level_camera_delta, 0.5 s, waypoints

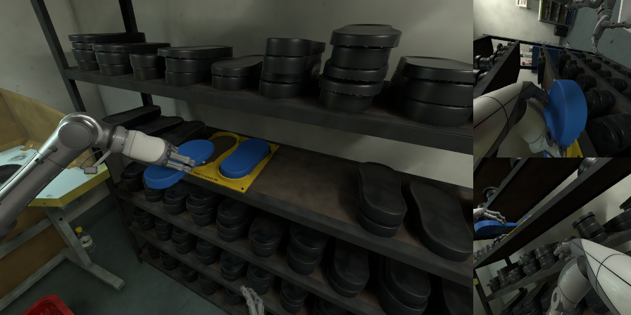R -22 654 257, -68 21 70, 60 -39 70, 104, tips 7 -22 127, 25 123 129, 6 124 129, -12 124 125. L -181 349 521, 32 69 65, -93 8 37, 85, tips 10 0 135, 27 -100 137, 8 -103 137, -12 -47 60. Base. Head 0 32. Camera 1279, 0 53 84, 100 0 0

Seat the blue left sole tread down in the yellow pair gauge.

R500500500500500500500t500499500m500500500 L563506614502500498485t496463499i499518501m498524498r500501500 B500500500
